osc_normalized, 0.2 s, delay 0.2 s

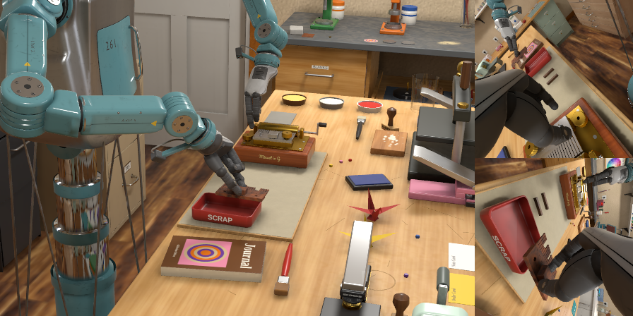R 490 -262 107, 57 -6 -82, 2 100 -6, 8, tips 16 30 124, 16 62 126, 7 45 63. L 426 143 113, 0 1 -100, 0 100 1, 21, tips 15 -22 125, 15 -72 126, 7 -44 74. Base. Camera 843 -1717 755, -22 90 -36, 97 25 2

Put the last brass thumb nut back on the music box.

[0.000, 0.000, 0.000, 0.000, 0.000, 0.000, 1.00, 0.000, 0.000, 0.000, 0.000, 0.000, 0.000, 0.000, 0.000, 0.000, -0.011, 0.001, 0.001, 0.000, 0.000, 0.000, 0.57, 0.000, 0.000, 0.000, 0.000, 0.000, 0.000, 0.000, 0.000, 0.000, 0.000, 0.000, 0.000]
